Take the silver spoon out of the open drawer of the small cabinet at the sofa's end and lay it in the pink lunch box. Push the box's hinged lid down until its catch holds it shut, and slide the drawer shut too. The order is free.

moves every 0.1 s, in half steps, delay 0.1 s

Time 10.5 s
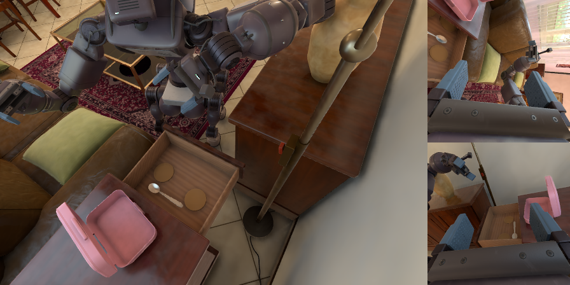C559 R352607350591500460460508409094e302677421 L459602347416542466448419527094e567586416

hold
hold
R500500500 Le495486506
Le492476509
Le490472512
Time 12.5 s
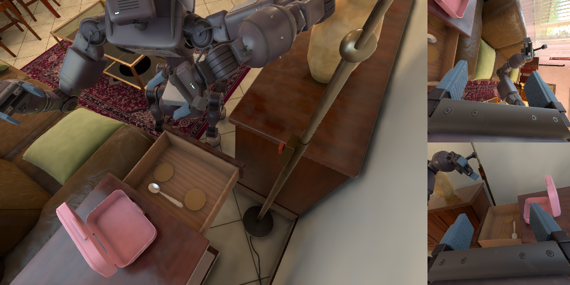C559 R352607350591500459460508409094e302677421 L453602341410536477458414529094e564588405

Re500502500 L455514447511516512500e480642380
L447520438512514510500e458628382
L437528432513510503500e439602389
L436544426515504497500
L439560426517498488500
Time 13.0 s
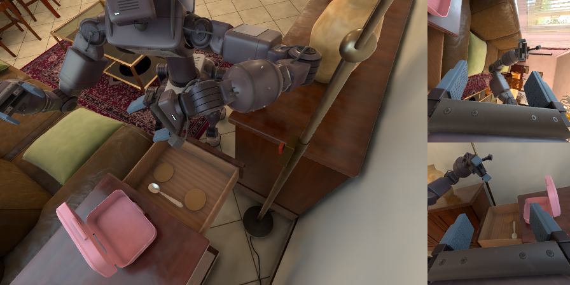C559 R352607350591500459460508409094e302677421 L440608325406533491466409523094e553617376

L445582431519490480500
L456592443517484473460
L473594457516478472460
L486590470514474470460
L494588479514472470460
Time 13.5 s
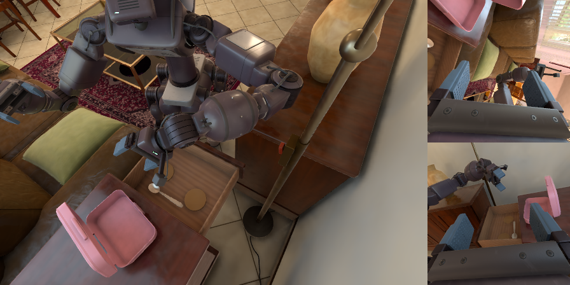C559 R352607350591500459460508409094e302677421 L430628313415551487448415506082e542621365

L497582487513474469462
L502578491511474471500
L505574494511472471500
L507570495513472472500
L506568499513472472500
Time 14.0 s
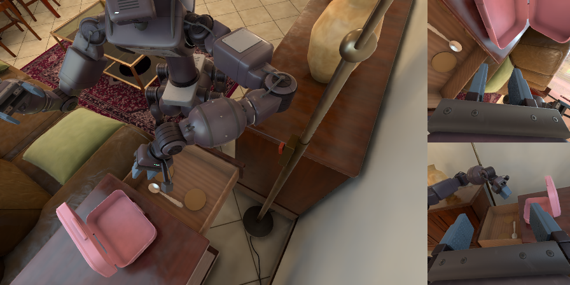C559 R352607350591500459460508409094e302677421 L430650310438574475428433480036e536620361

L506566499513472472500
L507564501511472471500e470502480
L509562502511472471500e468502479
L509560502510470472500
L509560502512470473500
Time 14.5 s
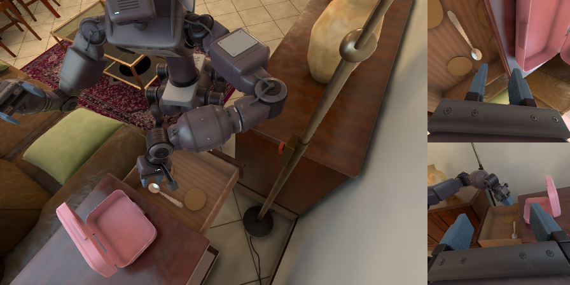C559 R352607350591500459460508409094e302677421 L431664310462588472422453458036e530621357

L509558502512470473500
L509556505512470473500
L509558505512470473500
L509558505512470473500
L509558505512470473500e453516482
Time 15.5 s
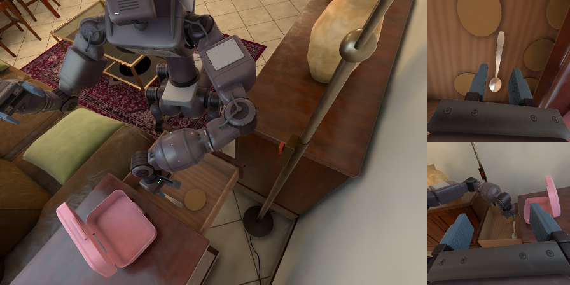C559 R352607350591500459460508409094e302677421 L435695312516598486444497417036e509632348

L502544501502494494500
L500520500501498498500
L500506500
hold
hold
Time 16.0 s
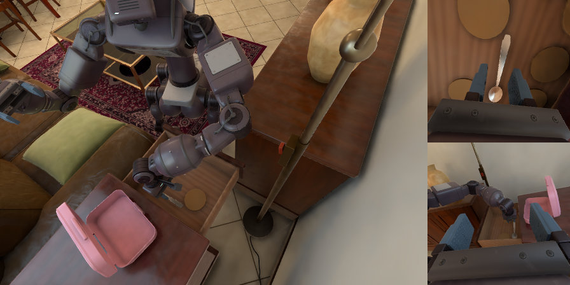C559 R352607350591500459460508409094e302677421 L436702312520597488448500415036e505637348

L492518501
L483536499498500499500
L476556501498500496500
L474562500e460528498
L482560500
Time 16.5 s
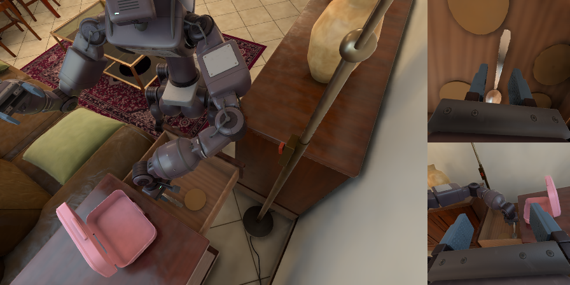C559 R352608350591500459460508409094e302677421 L432710312521597487448500415036e502640348

L492552501498500499500
L499542502
L499530502
L500514497
hold
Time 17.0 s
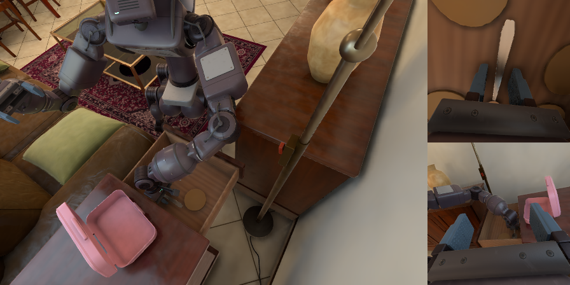C559 R352607351591500459460508409094e302677421 L430720312522597486448500415036e496646349

L502512501500500500464
L502512501
hold
hold
hold
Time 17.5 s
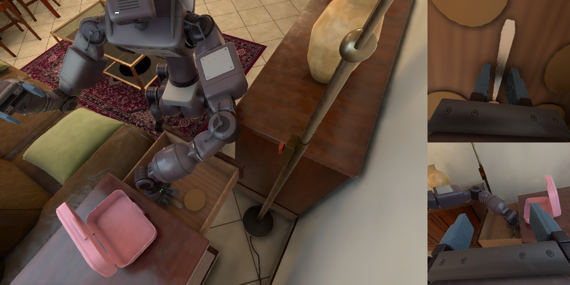C559 R352608350591500459460508409094e302677421 L430720312521597486448499415013e496646349

hold
hold
hold
hold
hold
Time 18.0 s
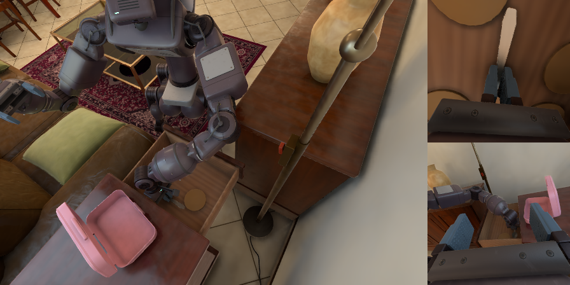C559 R352607350591500459460508409094e302677421 L430720312521597486448499415009e496646349

L504494501
L504472501
L503442500
L498418499500502500500
L499406502
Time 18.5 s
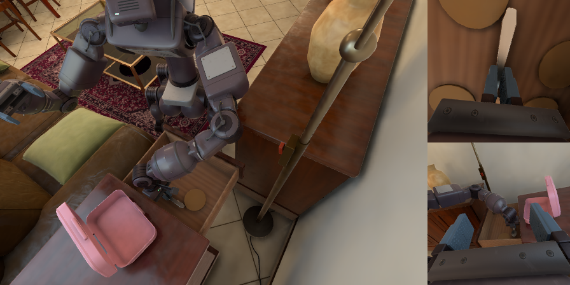C559 R352607351591500459460508409094e302677420 L430710312522597486448499415009e499641348

L500400500e515444492
L498390499500502500500e515438492
L500386497500504500500
L495392488501506498500
L486398476503510500500
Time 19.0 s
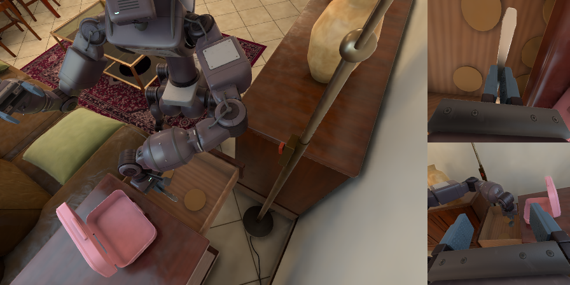C559 R352607350591500459460508409094e302677420 L430686312521597485445499416009e502630346

L471412453501516498500
L460428433500522500500
L450448417500528500500
L445462410500530500500
L446468408499530502500
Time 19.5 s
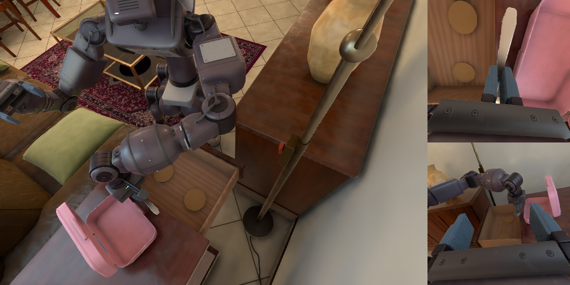C559 R352607350591500459460508409094e302677420 L420666294519597483430501429009e489620343

L449472414499528502500
L461478431499524502500
L470486452498516499500
L485494474497508500500
hold
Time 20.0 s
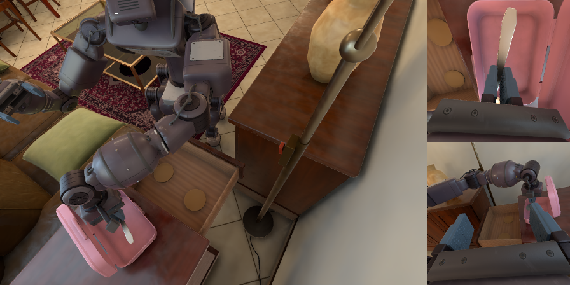C559 R352607350591500459460508409094e302677420 L411661280515597479419500442009e472617343

L501502498
L500502500
hold
hold
hold
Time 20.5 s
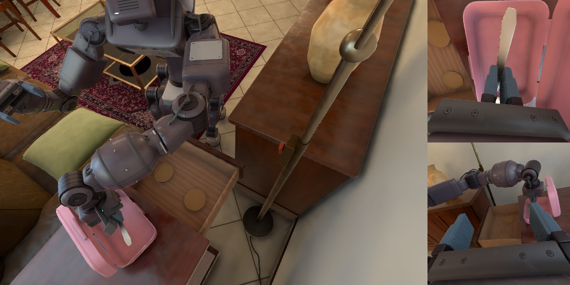C559 R352607350591500459460508409094e302677421 L411661279515597479419500442009e473617343

L500502500
hold
hold
hold
L503518500500498500500
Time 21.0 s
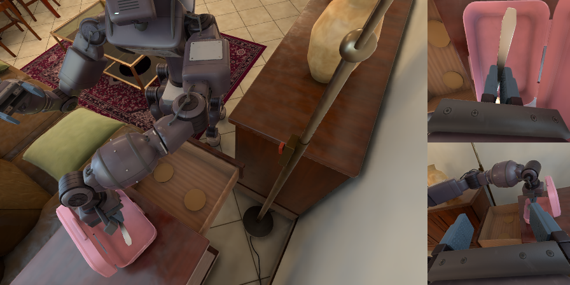C559 R352607350591500459460508409094e302677421 L411661279515597479419500442009e473617343

L507538501500494500500
L512562502500490500500
L512568502500488500500
L510564503500488500500
L507554501500490500500
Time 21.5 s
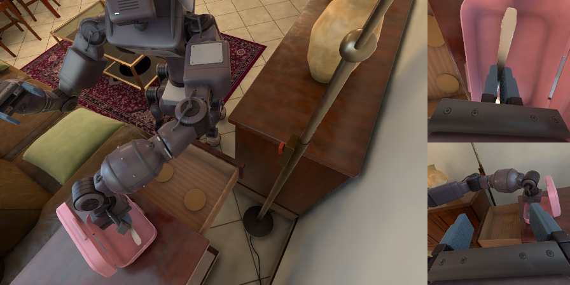C559 R352607350591500459460508409094e302677421 L413673280516597480423500436009e474623343

L504542501
L502530501500498500517
L500516500
hold
hold
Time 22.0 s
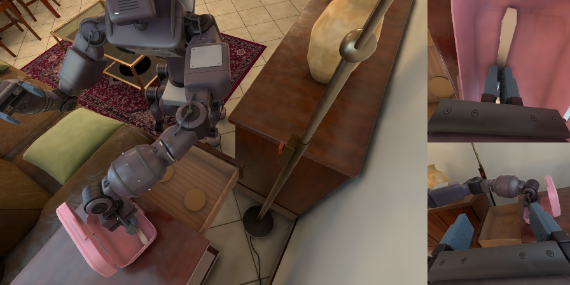C559 R352607350591500459460508409094e302677420 L414681280517597481425500434020e473628344

hold
hold
L500498500
L500482500500502500500
L500460500500504500474
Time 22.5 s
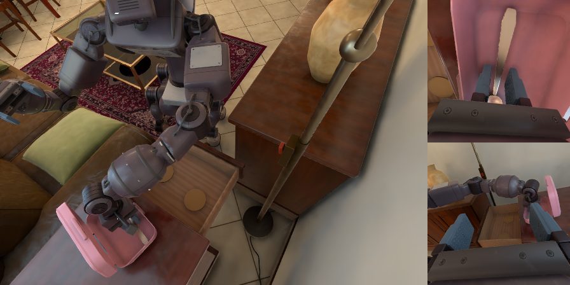C559 R352607350591500459460508409094e302677421 L414680280517597481425500434026e473627344

L498430499498508499500
L498410499497512497500
L498396496494520495500
L501394493492524494500e511436499
L499392492488528493500
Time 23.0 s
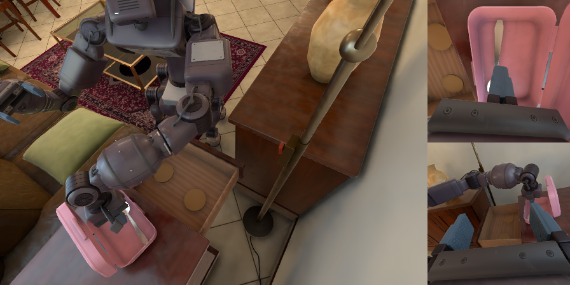C559 R352607350591500459460508409094e302677421 L414658279517595475417500445000e476615343

L498390490486530491500
L496392489484532492500
L496396486484532492500
L491414482484532494500
L484432476484532494500
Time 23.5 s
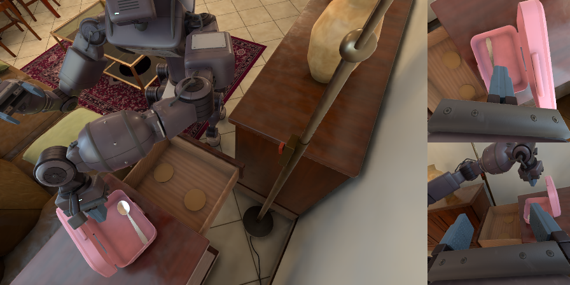C559 R352607350591500459460508409094e302677420 L413632276514590458405500469000e478601344

L476458470483534496500
L471474463483534496500
L466490459483534499500
L462498455483534499500
L460506457482534500500
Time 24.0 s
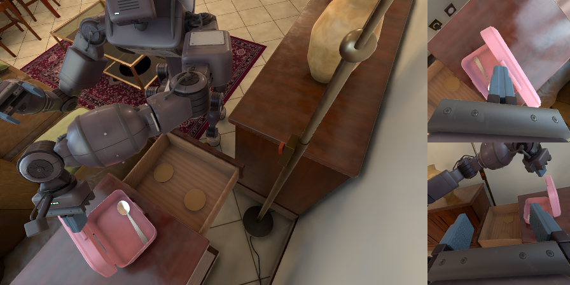C559 R352607350591500459460508409094e302677421 L405626267501582443400500498000e474600344

L462508455482534500500
L460508457482534503500
L460508457483534504500
L461520460485532506500
L465532463486528504500
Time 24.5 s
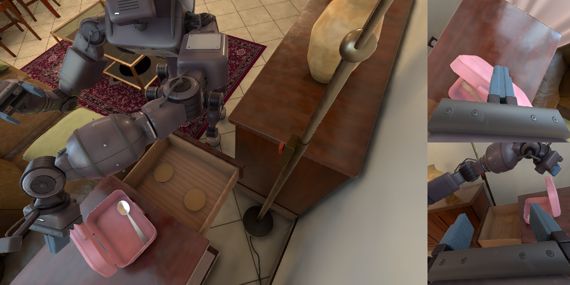C559 R352607350591500459460508409094e302677421 L395628256482572434404500527000e469605344

L476542475492518504500
L487542487
L495528496
hold
hold
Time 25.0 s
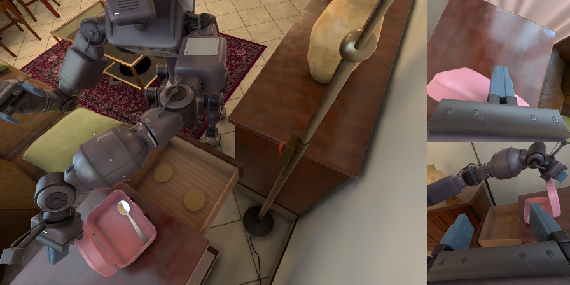C559 R352607350591500459460508409094e302677420 L392636252475570433406500534000e466610344

hold
hold
L509502510
L521502522
L534504534
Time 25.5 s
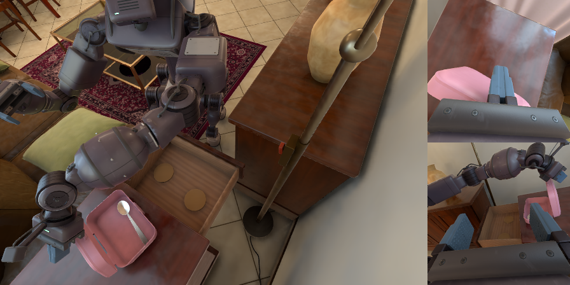C559 R352607350591500459460508409094e302677420 L394636255475570433406500534000e470610344

L541506542
L544512547
L544518550500504500500
L542524556497510500500e587502507
L541530560495518503500e593506510
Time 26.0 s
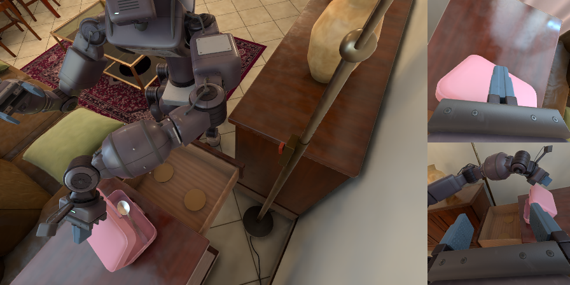C559 R352607350591500459460508409094e302677421 L404639266473569433407500537000e491610344

L540538562492524504500e594514515
L538550558492528504500e591524518
L533554548493528505500
L529556540493524505500
L521550525495518503500
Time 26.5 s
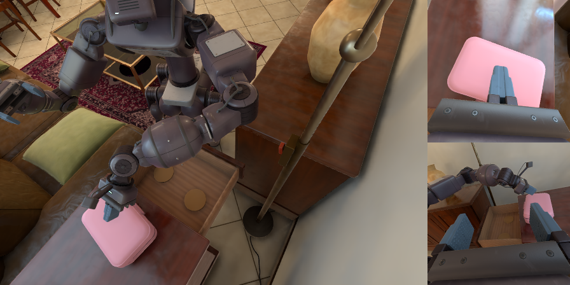C559 R352607350591500459460508409094e302677421 L413651280457563435417500555000e511616348

L511542515497512503500
L505532507
L502528504500502500500
L500516500
hold
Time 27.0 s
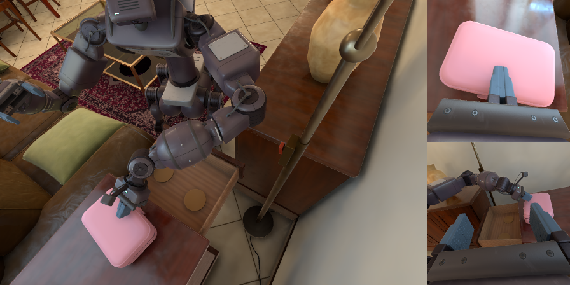C559 R352607350591500459460508409094e302677420 L415659282453561437420500560000e515620349

hold
hold
L500502500
hold
L500506500
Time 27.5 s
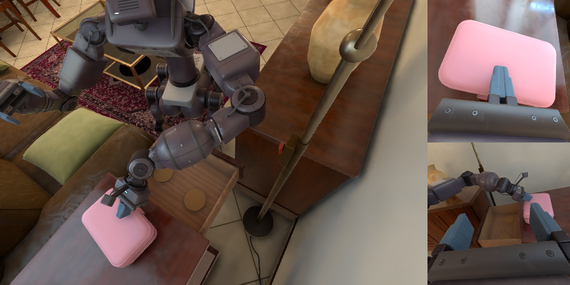C559 R352607350591500459460508409094e302677421 L415659282453561437420500560000e515620349

L500512500
L500518500
L500520500
L500522500e498502499
L500526500
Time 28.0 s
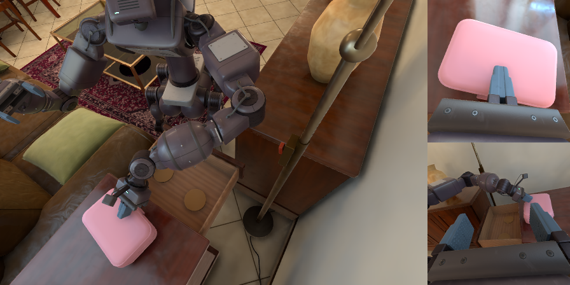C559 R352607351591500459460508409094e302677421 L415660282452561436420500560000e515621349

L501528498
hold
hold
hold
hold
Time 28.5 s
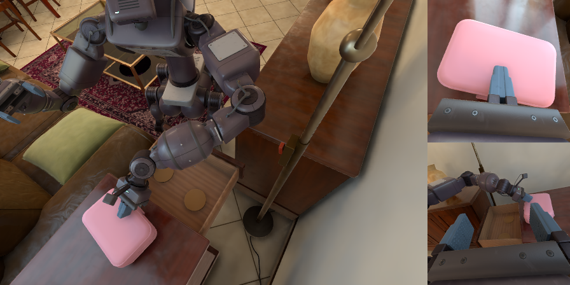C559 R352608351591500459460508409094e302677421 L415660282452560436420500560000e515621349

R501490498e493486505 L503518497e497518503
R502472501497500500500e480460517 L501496498503500497500e498532512
R501450506e474432528 L501468498500500497500e494530523
R501432508496500502500e474412531 L498436499497500500500e487514531
R501424511e479404532 L499416502496500502500e483496536
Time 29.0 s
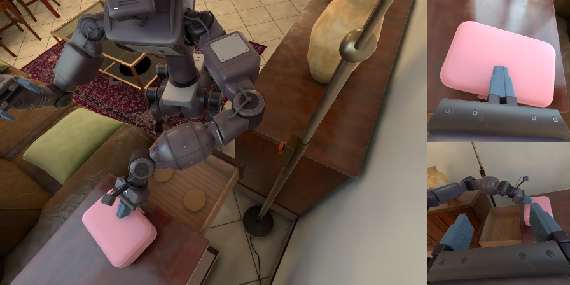C559 R352601351591500460460507409094e299671423 L415656281453561436420501560000e514626351

R501442506e489416532 L500438503e479488535
R498460496e497430532 L500462500e478484533
R498466493e503436528 L501468498e478478533
R500464497e501434530 L500466503e475476534
R499472494503500500500e503438531 L500478500503500500500e471478535
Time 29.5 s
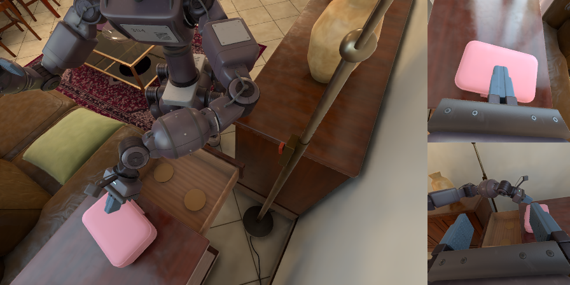C559 R352586352591499460460506409094e296650430 L415640282452559435420501560000e510622360

R496492489504502498500e506446534 L498502499504500498500e467486537
R497510487504502498500e502468525 L500520497504500498500e474504525
R499514494 L500518500e488512511
R499510494503500500500
L498500496500500500500
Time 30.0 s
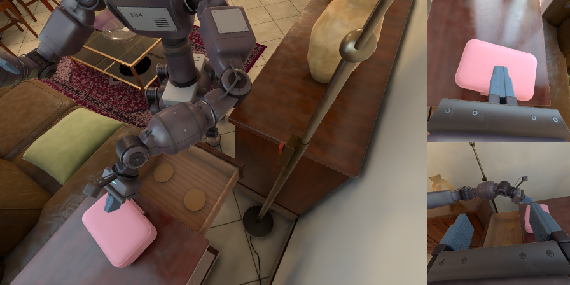C559 R352586350591500459459509409094e297640436 L415643281453562437420500560000e504620366

hold
hold
L508508515500494500500
L517518530501486498500
L531522557500476497500
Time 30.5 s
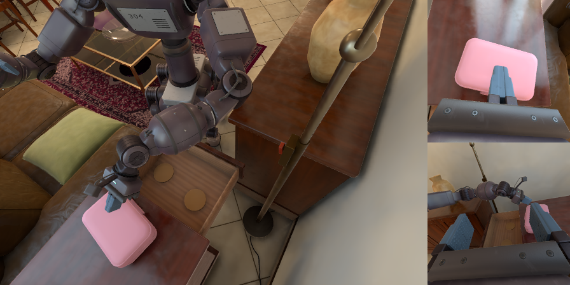C559 R352585350591500459459509409094e297639436 L416643284455562435418500557000e506621367

L541526576500468497500
L548540592500462497500
L551542595500460497500
L552542597500460497500
L552540597500460497500
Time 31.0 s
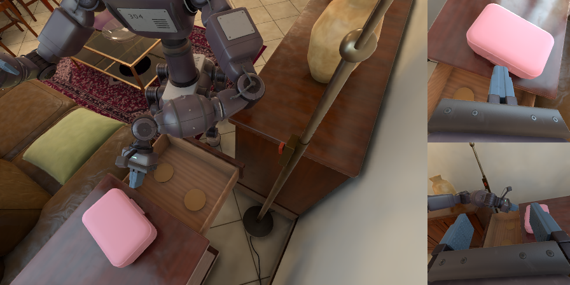C559 R352585350591500459459508409094e297639436 L427650304476562426405502532000e516630373

L552544597503462497500e533532530
R500502500 L550546599503466497500e537488512
L550544599501470498500e539448494
L553544599501472498500e534430484
L553550599503474497500e522436482
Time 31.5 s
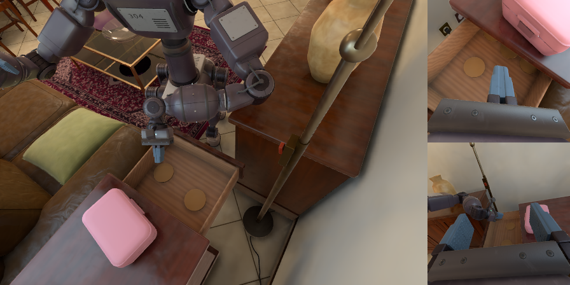C559 R352585351591500459459508409094e297639436 L440662331501563422400503501000e527628378

L550550596503476497500e510442482
L546548598501480498500e498444480
L548548599503484500500e489444478
L549552598503486500500e476448472
L549554595503486500500e462454468
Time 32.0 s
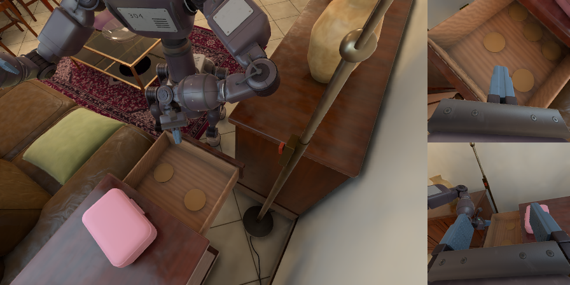C559 R352585350591500459459508409094e297639436 L452674356513564424401503485000e526614373

L547554596500488500500e447466469
L547552594500488500500e438482472
L542562584501490498500e430502475
L532572565503492497500e426520480
L517578532501494498500e432528488
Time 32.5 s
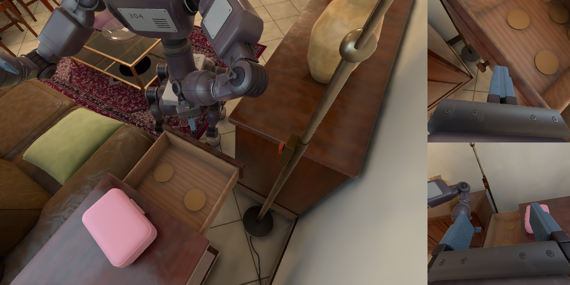C559 R352585350591500459459508409094e297639436 L463689377520564426403503477000e511612366

L503572505e445526494
L489552478e463512495
L478528464
L470508452500502500500
L467502446
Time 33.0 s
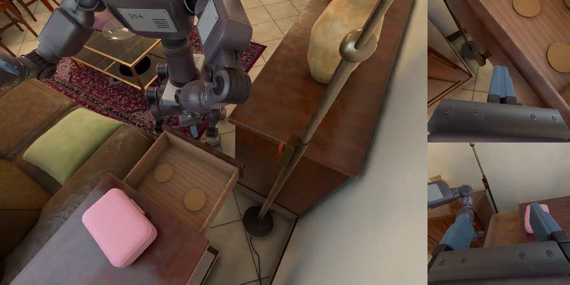C559 R352585350591500459459508409094e297639436 L460700373521564426403503475000e502615365

L458500429498506499500e478476492
L451500415497508497500e472474490
L444500404496510499500e469476490
L444500404496510502500e471480491
L444500404496510502500e470484493
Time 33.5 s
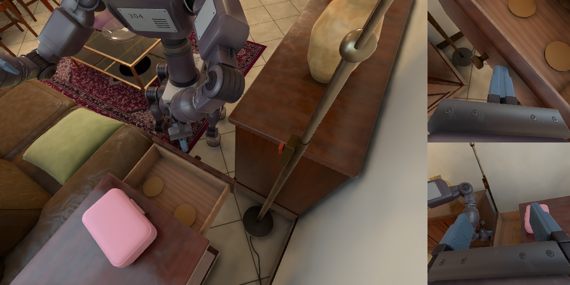C559 R352585350591500459459508409094e297639436 L449700355517562424402503481000e498610363

L444500404496510499500e467488496
L444500404496510499500e464492496
L444500404494510501500e464496496
L446500406496510502500e463500498
L446500406496510502500e462504499
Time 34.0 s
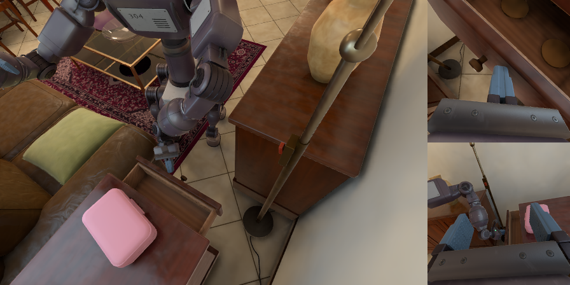C559 R352585350591500459459508409094e297639436 L434700328510559420401503490000e487608362

L447500407497510500500e459508502
L449500411496508499500e461512504
L458500426497506500500e465514505
L468502445497506500500e471512504
L476500460
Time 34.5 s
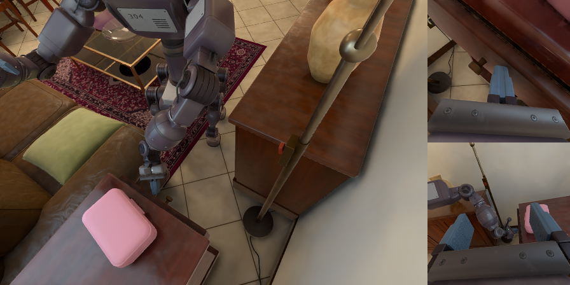C559 R352585350591500459459508409094e297639436 L423700310505558419400503495000e479610362

L480500468
L482502472
L485502477
L490500484499500502500
hold
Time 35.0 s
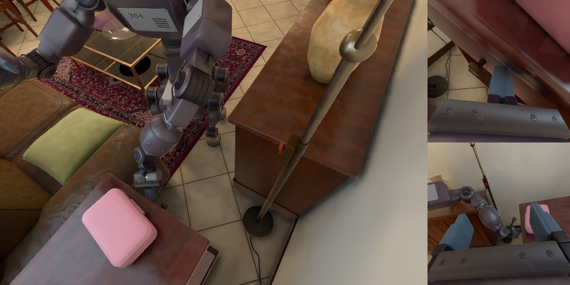C559 R352584351591500459459508409094e297639436 L419700304505557418400503496000e475612363

hold
hold
L498500499
L508498515500502500540
L530492543500498500540e529478493
